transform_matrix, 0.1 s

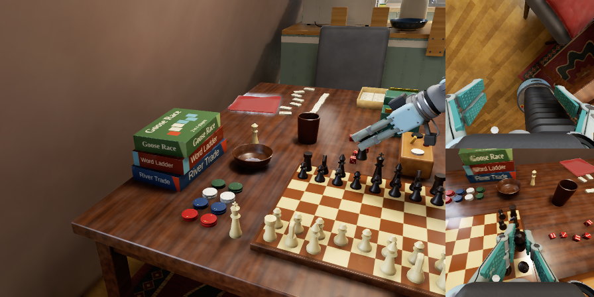R 287 -466 136, 42 -62 -67, -83 -56 0, 16. L 552 212 157, 0 0 -100, 0 -100 0, 120. Camera 875 189 510, -28 -86 -43, -94 33 -3
right matrix: 0.377 -0.826 0.418 0.287 -0.551 -0.563 -0.616 -0.466 0.745 0.002 -0.667 0.136; gripper: 0.016
left matrix: 1.000 0.001 0.000 0.552 0.001 -1.000 0.000 0.212 0.000 0.000 -1.000 0.157; gripper: 0.120

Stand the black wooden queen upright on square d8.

right matrix: 0.379 -0.827 0.415 0.288 -0.550 -0.562 -0.618 -0.465 0.744 0.006 -0.668 0.134; gripper: 0.009
left matrix: 1.000 0.001 0.000 0.552 0.001 -1.000 0.000 0.212 0.000 0.000 -1.000 0.156
